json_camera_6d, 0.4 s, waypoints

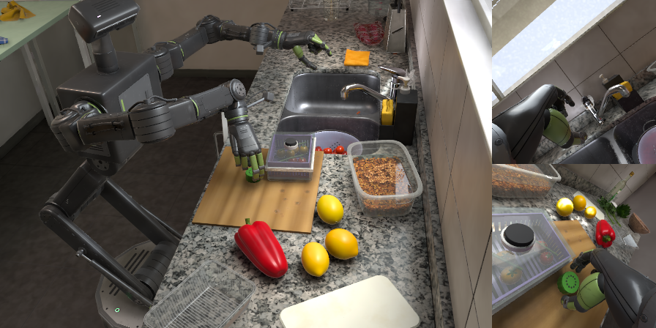R 21 15 1402, 8 81 58, 30 53 -79, 56, tips 15 11 125, 24 81 125, 6 82 125, -10 41 66, -22 39 60. L 246 -341 1629, 72 67 18, -61 48 63, 36, tips 15 -11 124, 15 -82 125, 6 -43 74, -10 -40 66, -22 -39 59. Base. Camera 859, -8 -81 -58
{"right": {"position": [0.021, 0.015, 1.402], "rotation": [0.950, -0.240, 0.200, 0.301, 0.533, -0.791], "gripper": 0.056, "thumb": [0.015, 0.011, 0.125], "index": [0.024, 0.081, 0.125], "middle": [0.006, 0.082, 0.125], "ring": [-0.010, 0.041, 0.066], "little": [-0.022, 0.039, 0.060]}, "left": {"position": [0.246, -0.341, 1.629], "rotation": [-0.336, 0.564, -0.754, -0.606, 0.483, 0.632], "gripper": 0.036, "thumb": [0.015, -0.011, 0.124], "index": [0.015, -0.082, 0.125], "middle": [0.006, -0.043, 0.074], "ring": [-0.010, -0.040, 0.066], "little": [-0.022, -0.039, 0.059]}, "base": [0.000, 0.000, 0.000]}

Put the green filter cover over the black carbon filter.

{"right": {"position": [0.021, 0.024, 1.407], "rotation": [0.950, -0.241, 0.200, 0.302, 0.533, -0.790], "gripper": 0.048, "thumb": [0.015, 0.014, 0.124], "index": [0.024, 0.079, 0.125], "middle": [0.006, 0.080, 0.125], "ring": [-0.010, 0.040, 0.066], "little": [-0.021, 0.039, 0.060]}, "left": {"position": [0.246, -0.340, 1.628], "rotation": [-0.336, 0.564, -0.754, -0.606, 0.483, 0.632], "gripper": 0.036, "thumb": [0.015, -0.011, 0.124], "index": [0.015, -0.083, 0.125], "middle": [0.006, -0.043, 0.074], "ring": [-0.010, -0.040, 0.065], "little": [-0.022, -0.039, 0.059]}, "base": [0.000, 0.000, 0.000]}
